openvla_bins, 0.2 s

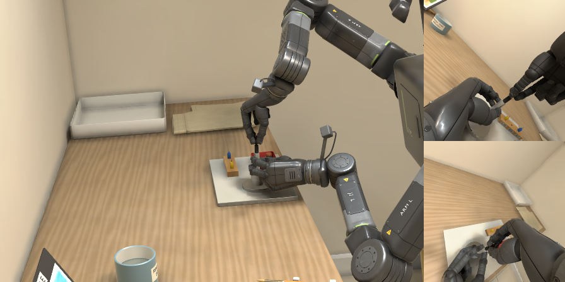R 112 -6 1773, 6 94 33, -71 -19 67, 0, tips 14 39 124, 24 51 125, 6 55 125, -10 42 58, -22 41 53. L 117 53 1789, -55 -16 82, 83 -23 51, 6, tips 15 -35 124, 24 -56 126, 5 -57 125, -10 -43 56, -22 -42 51. Base. Camera 741, -6 -94 -34

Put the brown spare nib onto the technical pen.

128 129 128 129 146 134 0 129 128 128 128 128 128 128 128 128 128 128 128 129 128 127 128 128 128 128 128 128 0 128 128 128 128 128 128 128 128 128 128 128 128 128 128 128 128 128 128
